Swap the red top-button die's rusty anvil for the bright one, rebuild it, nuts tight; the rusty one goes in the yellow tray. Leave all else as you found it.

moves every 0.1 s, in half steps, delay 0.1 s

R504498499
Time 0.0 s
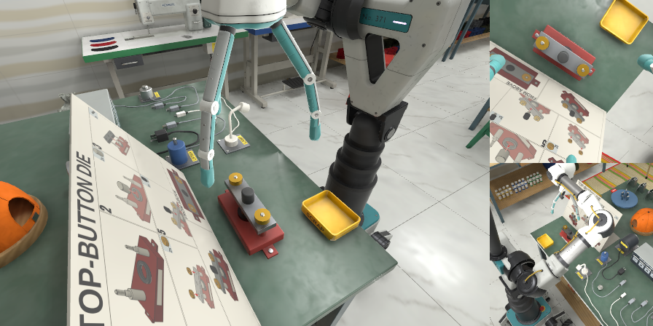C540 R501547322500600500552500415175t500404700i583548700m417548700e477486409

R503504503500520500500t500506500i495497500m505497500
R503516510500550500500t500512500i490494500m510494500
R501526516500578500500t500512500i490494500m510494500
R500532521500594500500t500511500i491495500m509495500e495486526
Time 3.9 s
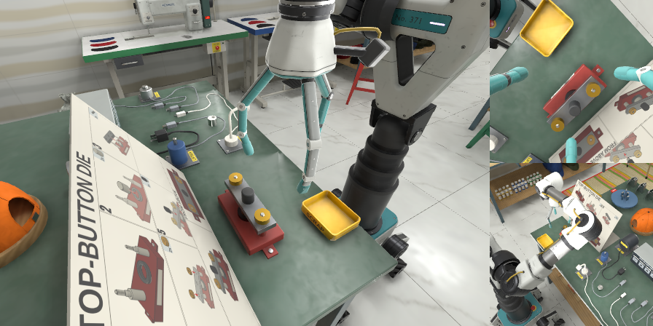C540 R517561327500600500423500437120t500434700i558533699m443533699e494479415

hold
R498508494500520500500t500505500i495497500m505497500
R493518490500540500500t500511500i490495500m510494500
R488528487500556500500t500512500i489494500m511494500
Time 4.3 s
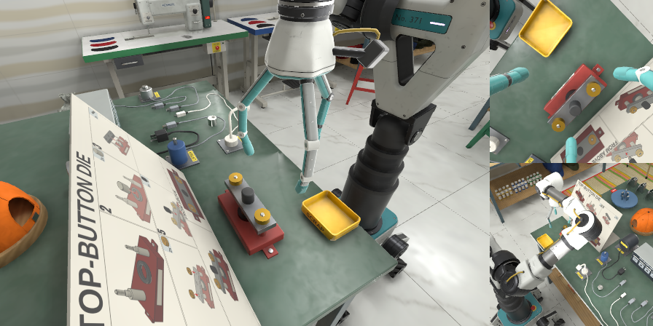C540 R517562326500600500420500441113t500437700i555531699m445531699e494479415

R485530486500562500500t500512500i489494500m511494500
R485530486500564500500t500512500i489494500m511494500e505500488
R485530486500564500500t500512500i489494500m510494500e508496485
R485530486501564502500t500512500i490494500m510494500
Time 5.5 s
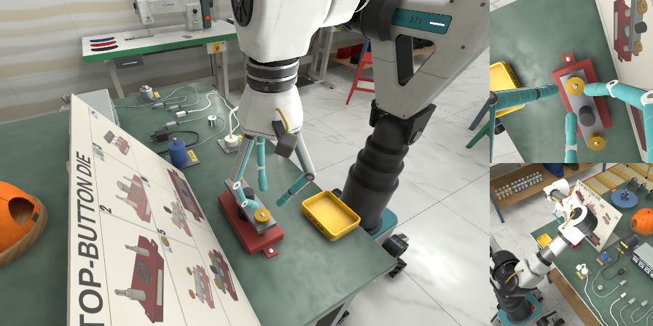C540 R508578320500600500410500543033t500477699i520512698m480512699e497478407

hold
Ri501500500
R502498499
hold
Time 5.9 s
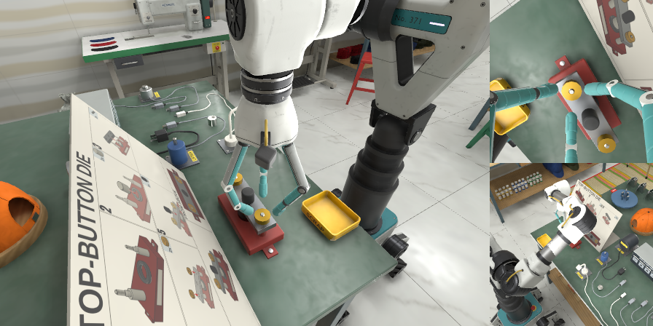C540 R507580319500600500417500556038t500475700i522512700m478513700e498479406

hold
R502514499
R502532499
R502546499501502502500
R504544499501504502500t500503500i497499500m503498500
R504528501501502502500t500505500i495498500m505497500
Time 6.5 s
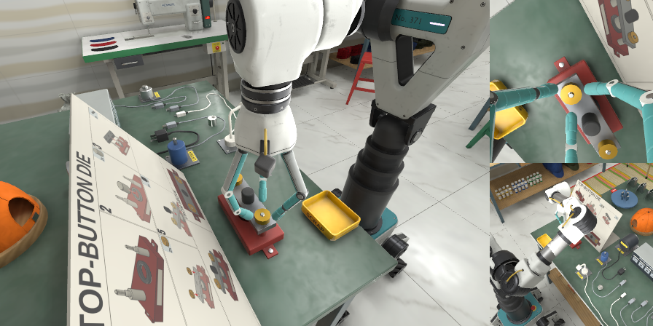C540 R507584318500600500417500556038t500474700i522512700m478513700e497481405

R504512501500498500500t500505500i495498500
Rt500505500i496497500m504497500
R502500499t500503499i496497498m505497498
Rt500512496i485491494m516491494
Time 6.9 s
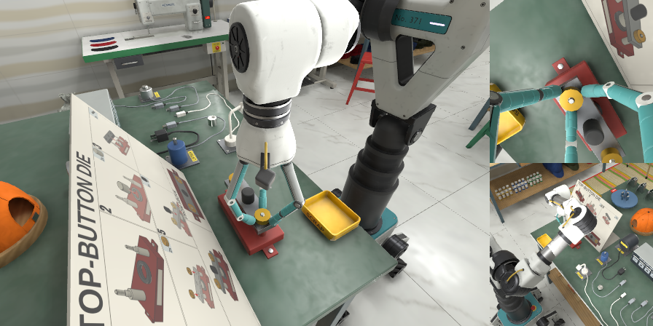C540 R507588319500600500417500556028t500480700i518510700m482510700e497482404

Rt500520492i475486489m526486488
Rt500522492i472484488m529484487
Rt500522491i472483487m530483486
R502498499500472500500t500522492i471482487m531483486
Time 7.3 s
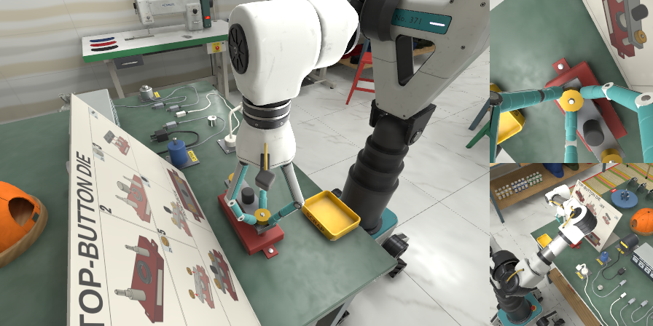C540 R507588318500600500417500556024t500482698i515510698m484509699e497482404

R502498499500424500500t500523491i471482486m532482485e486520508
R502496499500380500500i470481486
R502496499498356501500t500524491i469481485m533482484e477538507
R502498499500348500500
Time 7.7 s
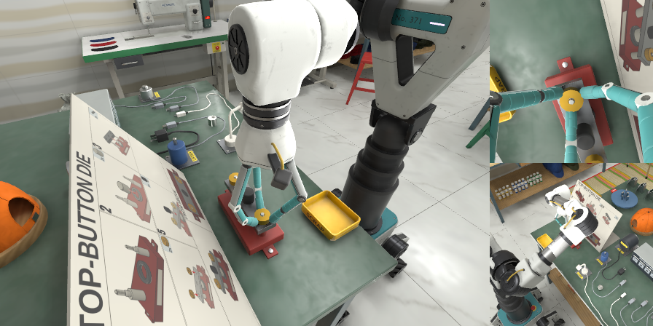C540 R507588318500600500403500526023t500482698i515510698m484509699e495485404

R502496499500344500500e477542507
R502496499500342500500
R502496499500342500500e481538508
R502498499500344500500
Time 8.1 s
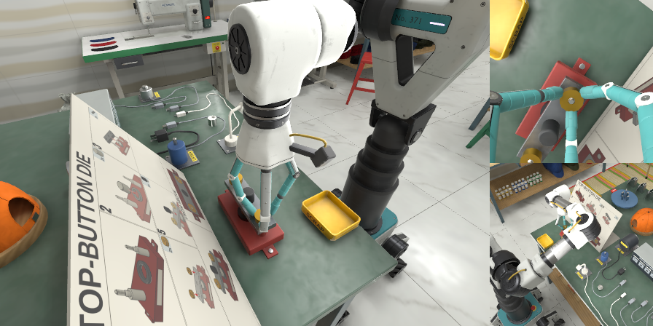C540 R507588319500600500426500433023t500482698i515510698m484509699e491493406

R502498499500344500500e485534506
R502496499500344500500
R502496499500342500500e488532503
R502496499500342500500
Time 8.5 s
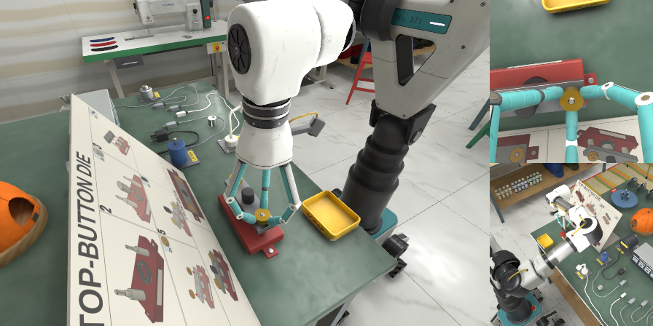C540 R507588319500600500494500400023t500482698i516509698m485509699e489497407

R502496499501342502500e492524502
R502498499501344502500
R504496499501344502500e494524500
R502496499500344500500
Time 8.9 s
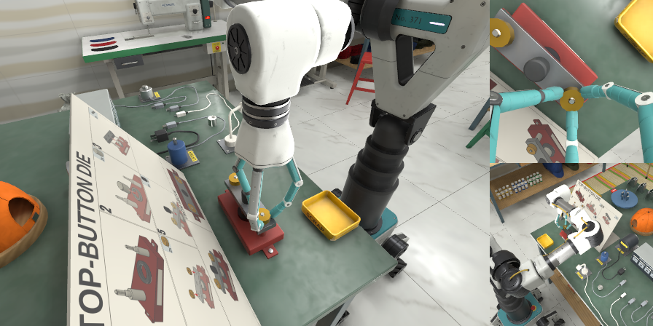C540 R507588319500600500575500433023t500482698i516510698m485510699e487502408

R502496499500342500500e494522502
R502496499500342500500
R504496499501342502500
R504498499500344500500e496524499
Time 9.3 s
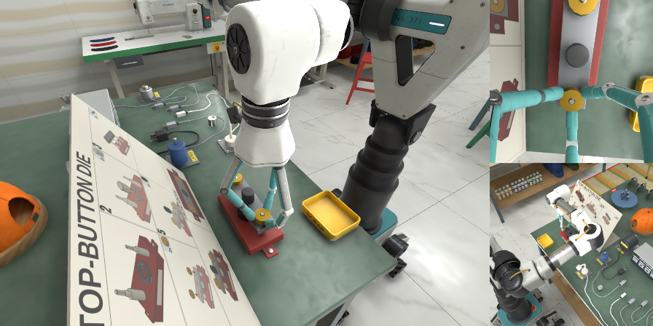C540 R507588319500600500599500517023t500483698i515510698m484510699e486506408

R502496501500344500500
R502496501500344500500e496518501
R502496501498346501500
R502496501498372501500t500512497i484490494m517490494e497512503
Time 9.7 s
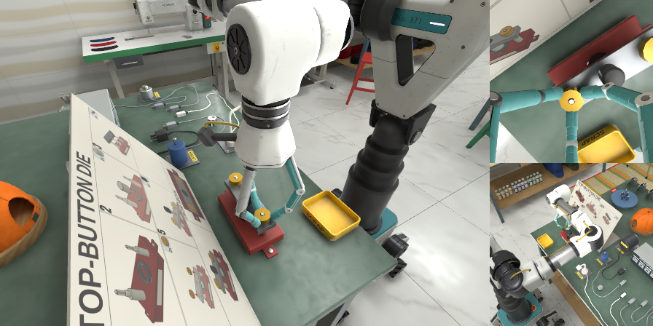C540 R507588318500600500539500592023t500482698i515510698m484509699e485510408

R502498501498416501500t500501500i500500501m501500500
Rt500499500i501501500m499501500
R502498499i501501500m499501500
Rt500499499i502501499m499501499
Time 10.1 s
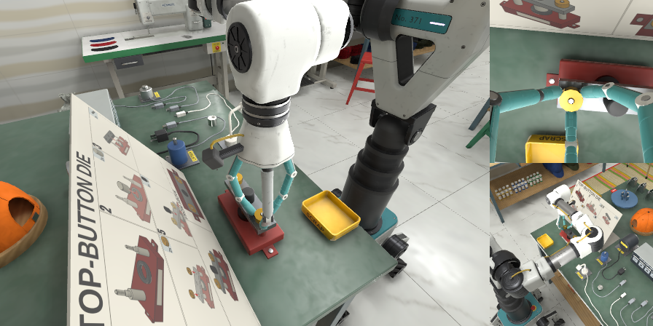C540 R507588319500600500493500600028t500480699i517511699m482510699e485511408

Rm499501500
Rt500499500
Rm500501500
R504498499501508502500
R504498499500548500500i502500501m499501500
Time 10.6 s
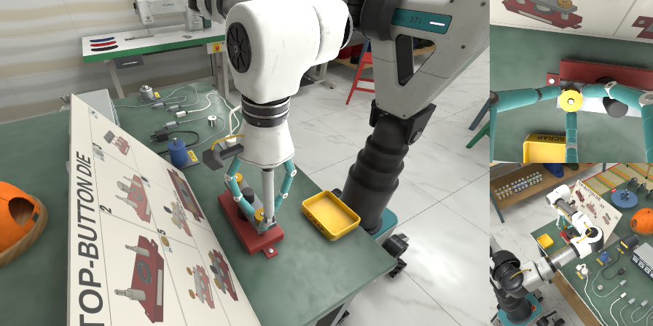C540 R507588319500600500493500600031t500478698i518512698m481511699e485511408

R504496499500596500500t500498501m498501500e502490499
R504496499500634500500i502501501
R502494499500652500500t500498501e504480499
R502496499502656499500i501501500
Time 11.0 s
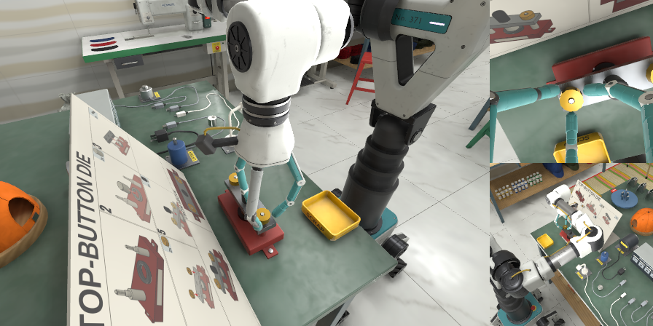C540 R507588318500600500554500584035t500476699i520512699m479512699e486509408

R502496499500656500500t500499500i501500500e504476501
R504498501500656500500
R504496501500656500500
R504496499500658500500e506478498
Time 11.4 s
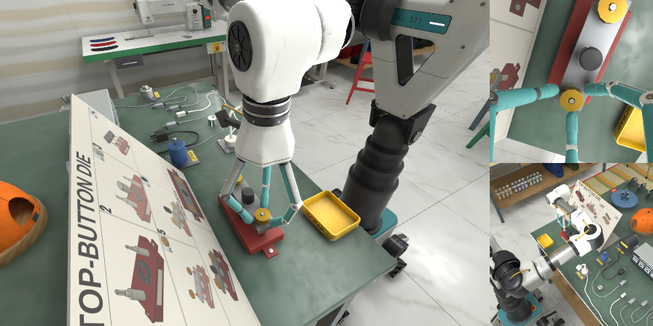C540 R507587319500600500599500511036t500475699i521512699m479512699e486505408

R502498499500658500500
R502498499500658500500e508474498
R504498499500656500500
R502498499499656498500e508472500
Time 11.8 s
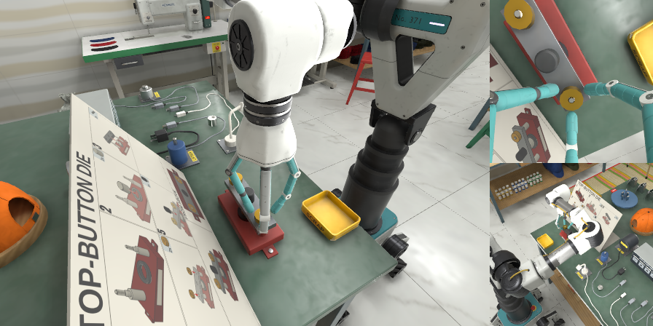C540 R507587319500600500578500437036t500475699i521512699m479512699e487502408

R502498499499656498500
R502498499500658500500
R502496499500658500500e511474495
R504498501500658500500
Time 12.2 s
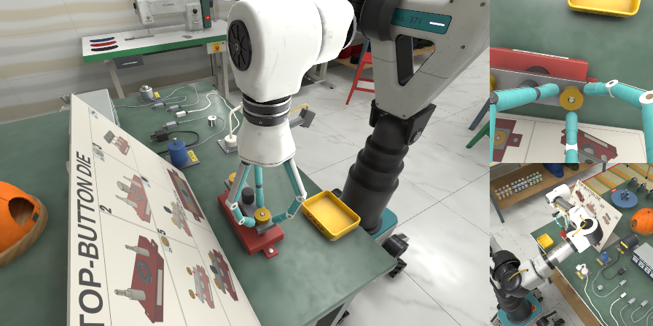C540 R507587319500600500500500400036t500475699i521512699m479512699e489497407

R504498499500656500500
R504498501500656500500e517466493
R502498499500656500500
R502498499500658500500e521458494
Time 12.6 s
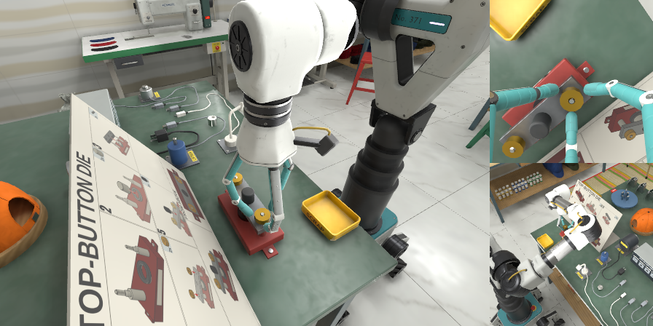C540 R507587319500600500415500447036t500475699i521512699m479512699e492491406

R502500499500658500500t500502500i498499500m501499500
R504500499500656500500t500504500i496498500m503498500e524460491
R504500499500648500500t500504500
R502500499500604500500t500504500i496498500m503498500
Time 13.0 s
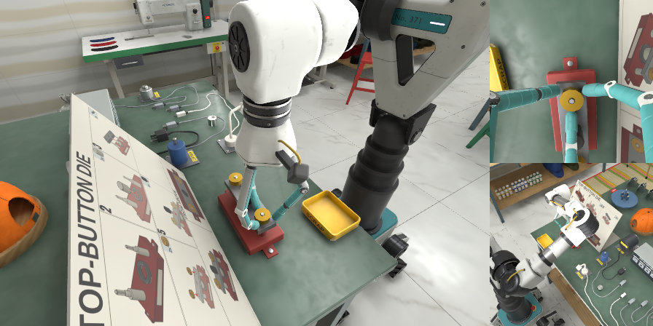C540 R507588318500600500405500532030t500479699i518511699m481511699e496484404

R502498501t500504500i497498500m503498500
R502498501498520501500t500503499i495497498m504497499
R504498501500500500500t500509497i488493495m511493496
R504498499501454502500t500513495i482490493m516490494e490516503
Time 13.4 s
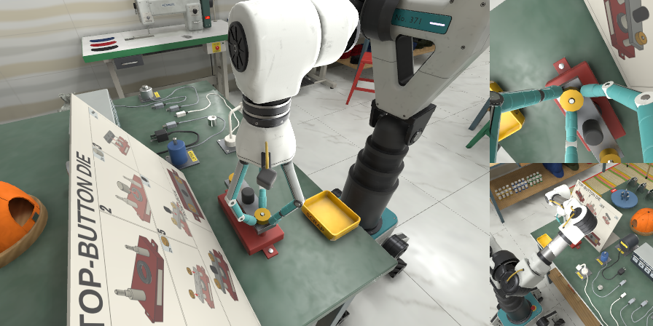C540 R507588319500600500416500554026t500481699i517509699m483510699e497482404

R504498499501404502500e483526507
R502498499500364500500m516491494
R502496501500350500500t500510497i484490494m515492495e474542512
R502496499500344500500t500511496i483489493m516491494
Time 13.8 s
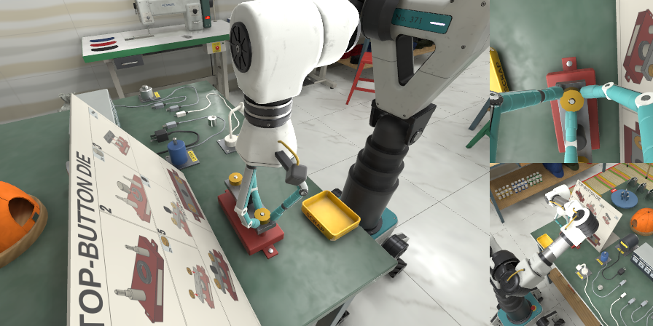C540 R507588319500600500400500494024t500482698i516510699m483509699e493487405

R502496499500344500500t500514496i481488493m519490493e479538506
R502496499500342500500t500516495i479486491m522489492
R502496499500344500500i478486491m523488491e485534505
R502498499500344500500
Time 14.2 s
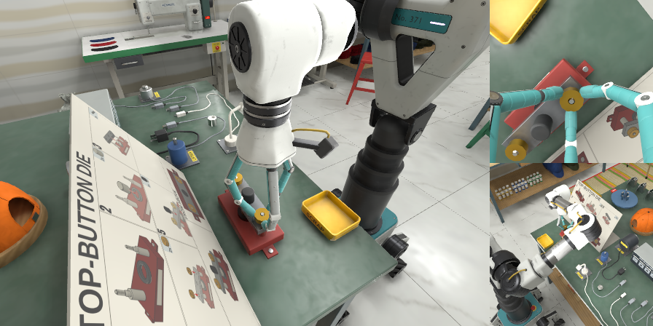C540 R507588319500600500442500418024t500482698i516509699m484509699e490493407

R502496499500344500500e487534504
R504496499500342500500
R504496499500342500500e490532501
R504498499500342500500
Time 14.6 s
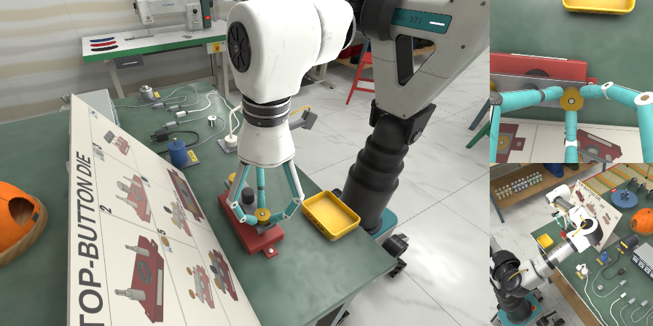C540 R507588319500600500517500401024t500482698i516509699m484509699e489497407

R504496499501344502500e492524502
R504496499499344502500
R504496499500342500500e493522504
R504498499500342500500
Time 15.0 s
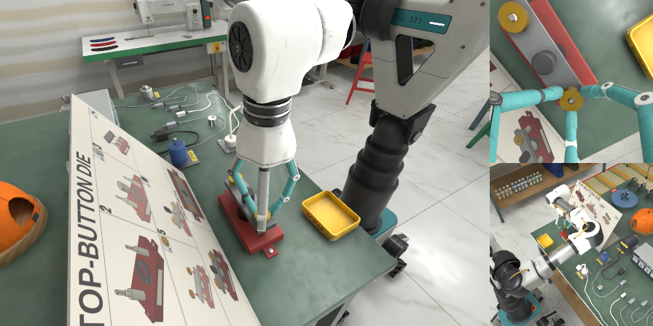C540 R507588319500600500587500451024t500482698i516509699m484509699e487502408

R504496499500342500500
R504496499501344502500e494524502
R504498499501344502500
R504496499501342502500e496518501
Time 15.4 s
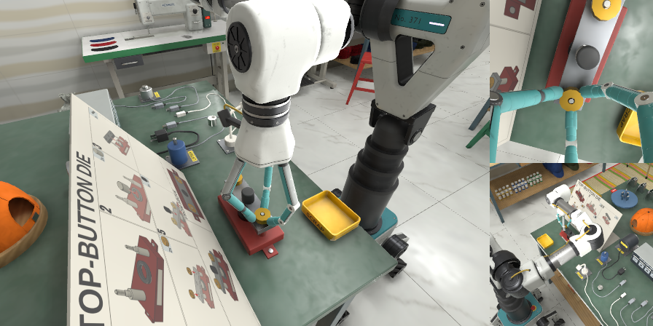C540 R507588319500600500588500548024t500482698i516509699m484509699e486507408

R504496499500342500500
R504496501500344500500e496518501
R504496501500356500500t500513496i483489494m517492494
R504496501500394500500t500504499i494496498m506497498
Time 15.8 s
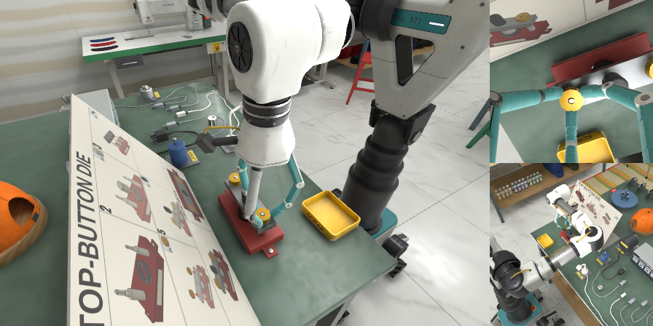C540 R507588318500600500519500598024t500482698i516509699m484509699e485510408

R502498501500440500500t500499500i500501500m499500500
R502498499t500499500i500501500m498500500
R502498499500492500500t500499500i501501500m498501500
Rt500498500i502501500m498501500
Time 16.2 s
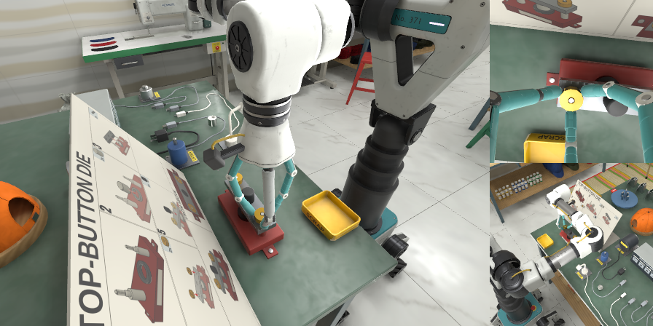C540 R507587319500600500493500600028t500480699i518510699m482510699e485511408

Rt500498500m498502500
Rm499501500
Rt500498500i502501500m499501500
R502498499500528500500m499501500e501492502
R502496499500576500500t500498501
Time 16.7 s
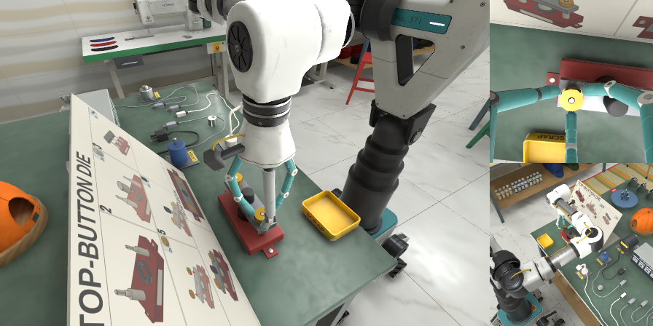C540 R507588318500600500492500600034t500477699i520512700m480511699e485511408

R502496499500620500500i501501500
R504496499500644500500m499500501e502484501
R504496501500654500500
R504496501501656502500e504476501
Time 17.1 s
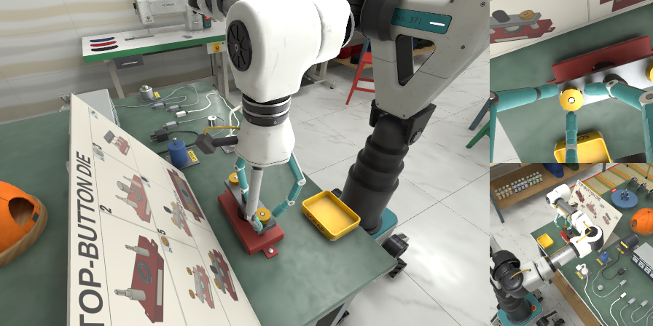C540 R507587318500600500554500584037t500475700i522513700m479512700e486508408

R504496501500656500500
R502498499500656500500e506476498
R502498499500656500500
R502496499500658500500
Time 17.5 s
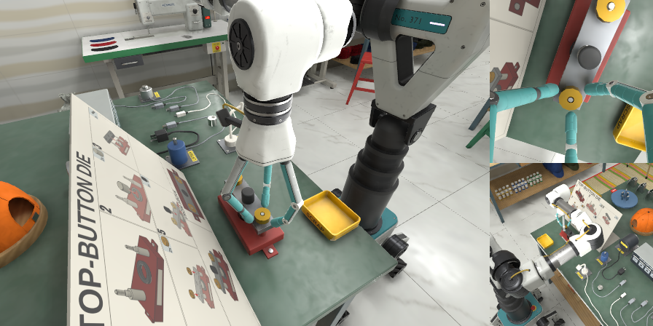C540 R507587319500600500598500522037t500475700i522513700m478512700e486506408

R504498499500658500500e507478496
R502498499500658500500
R502498499500656500500e509474495
R502498499499656498500
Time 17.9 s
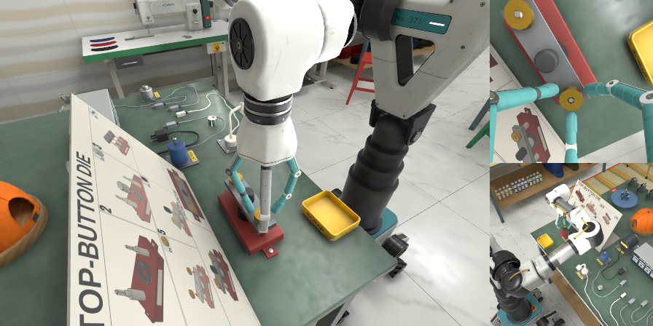C540 R507587319499600500578500437037t500475700i522513700m478512700e487501407

R502496499499656498500e511472495
R502498499499658498500
R502496499500658500500e512470497
R504498499500658500500
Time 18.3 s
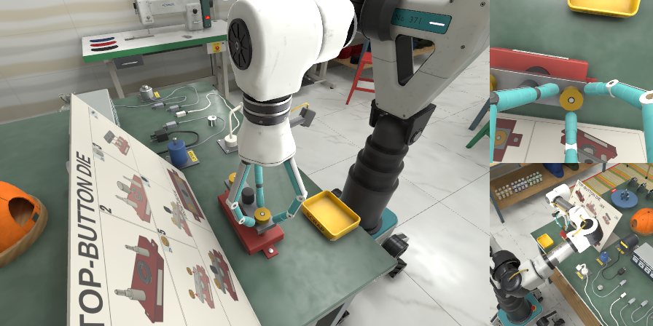C540 R507587318500600500500500400037t500475700i522513700m478512700e489497407

R502498499500656500500e517464493
R504500499500656500500
R502498499500656500500
R504500501500656500500e519464494
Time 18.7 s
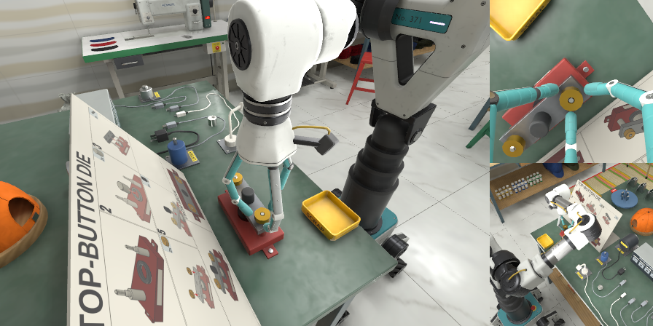C540 R507587318500600500422500438037t500475700i522513700m478512700e492491406

R502500501500656500500t500506500i496497500m505497500
R504500501500656500500e525458493
R504498499500630500500t500506500i496497500m505497500
Rt500502499i498499499m503499499
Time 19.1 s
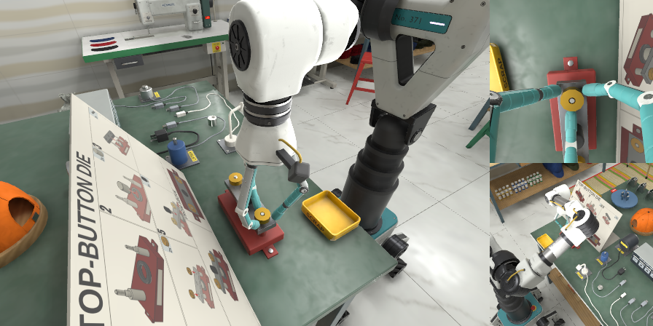C540 R507587319500600500402500522029t500480700i519510700m482510700e495485405

R502498499500536500500t500509497i488495496m512494496
R502498499500512500500t500515494i480490492m519488492
R502498499500478500500t500513496i484492495m516490494
R502498499500428500500i484492494m516489493e487522504
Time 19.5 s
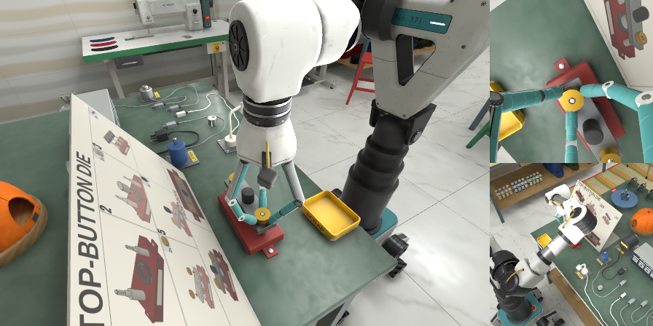C540 R507588319500600500416500555024t500482699i517509699m484510699e497482404

R502498499500382500500
R502498499498356501500
R502496501498346501500m518491493e474544510
R502496501500344500500t500513496i485489495m519490493
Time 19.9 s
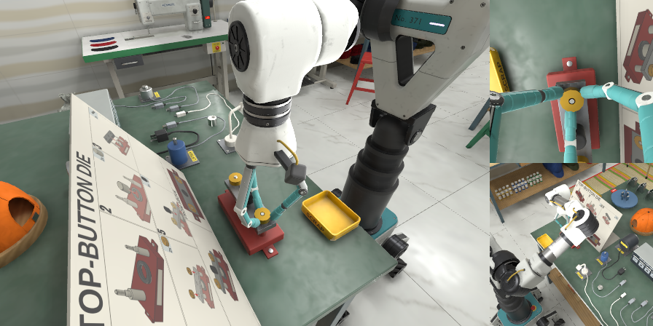C540 R507588318500600500400500494024t500483699i516510698m483508699e493488406

R502498499501342502500t500515495i482488493m522489492e481538506
R502496499501344502500t500517494i480487492m524488490
R502496499500344500500t500518494i479486491m525487490e483536507
R502498499500344500500
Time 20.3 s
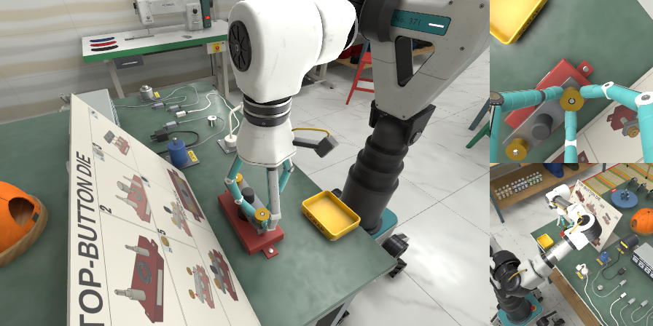C540 R507587319500600500433500425024t500483699i516509699m484509699e491493407

R503498497500342500500i478486491e488530503
R504498499500342500500
R504496499500342500500
R504498499500344500500e490528503
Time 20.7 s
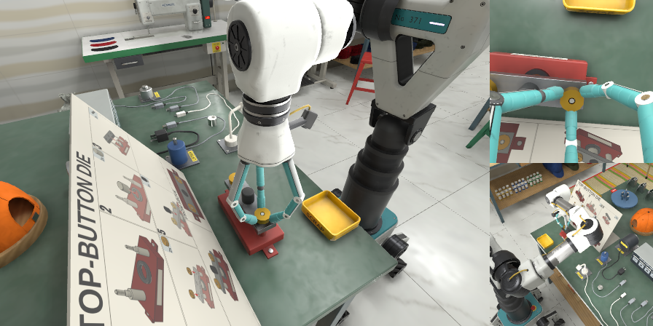C540 R507587319500600500528500404023t500483699i516509699m484509699e488499407

R504496499500344500500
R504496499501342502500
R504498499501342502500e494528500
R504498499500342500500
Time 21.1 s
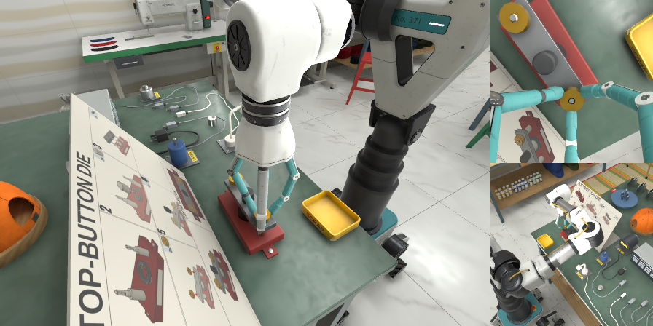C540 R507587319500600500592500462023t500483699i516509699m484509699e487504408

R504496501500344500500e494522502
R504498501500344500500
R504496501500342500500e496522499
R504496501500342500500
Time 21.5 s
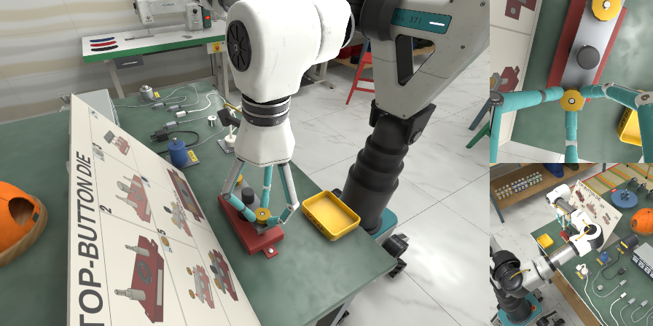C540 R507587318500600500593500538023t500483699i516509699m484509699e486507408

R504496501500344500500e497514503
R504498501500346500500
R504498501501372502500t500509497i489493496m512493495
R504498501501418502500t500501500i499500500m500500501
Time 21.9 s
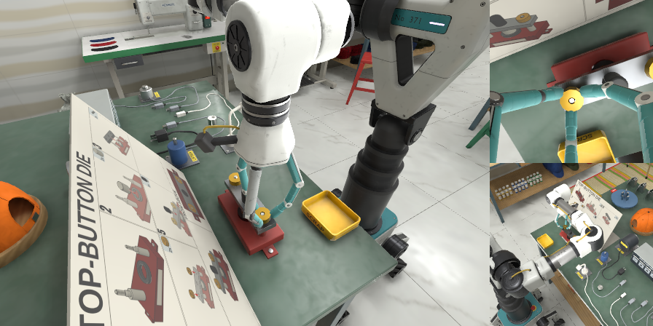C540 R507587318500600500529500596023t500483699i516509699m484509699e486510408

R502498501500460500500t500499500i501501500m499501500
Rt500499500i501501500m499501500
R502498501t500498500i501501500m499501500
Rt500498500i502501500m498502500
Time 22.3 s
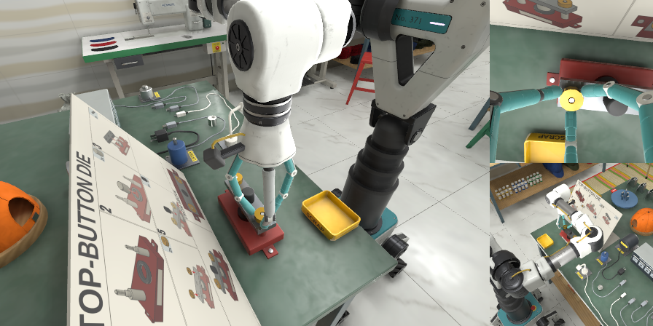C540 R507587319500600500492500600028t500480699i518510699m482510700e485511408

Rt500497500i503501500m497502500
Ri501500500
R502498499498508501500i501501500
R502498499500550500500t500499500m499501500e501492502
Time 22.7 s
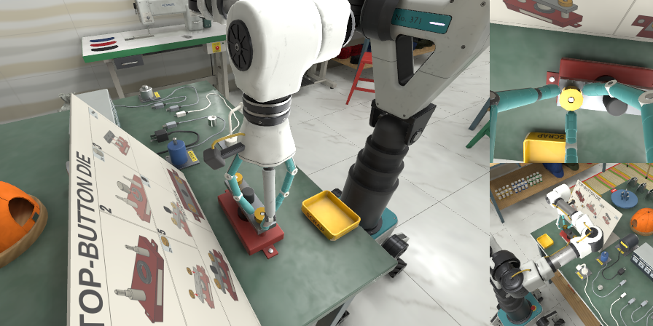C540 R507587319500600500492500600034t500477699i520511699m479512700e485511408

R502496499500598500500i501501500
R504496499500634500500t500499500
R504496499501650502500e504482499
R504496499500656500500
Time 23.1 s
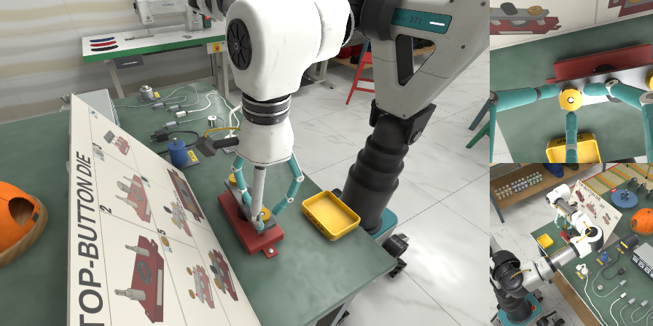C540 R507587319500600500544500590036t500476699i521512699m479512700e485509408

R502496499500656500500e504476501
R504496499500656500500
R502498499500656500500e506476498
R502498499500658500500
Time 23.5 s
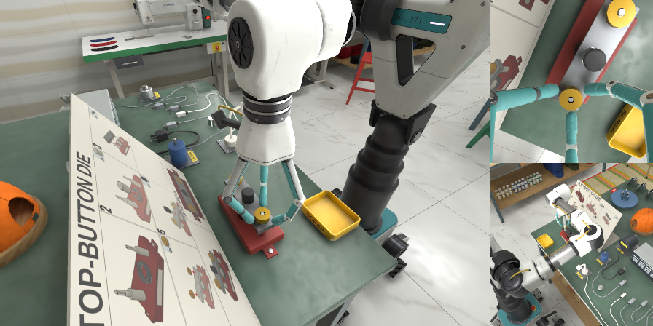C540 R507587319500600500598500522037t500475699i521512699m479512700e486505408

R502498499500658500500e506478498
R502498499500658500500
R504496499500656500500e509474495
R504498499499656498500
